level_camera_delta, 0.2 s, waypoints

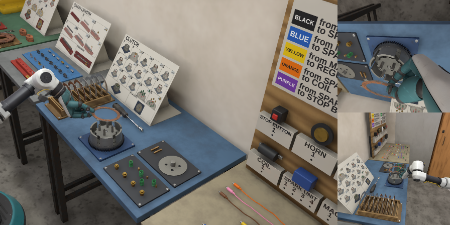R -251 840 1195, 99 13 -3, -13 99 0, 0, tips 16 40 124, 17 53 125, 6 45 62, -10 43 56, -22 42 51. Base. Camera 1852, 4 57 82, 100 -7 0

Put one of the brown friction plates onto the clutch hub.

R497520489498492495500t502509497i501490496m500500500r500500500l500500500 B500500500
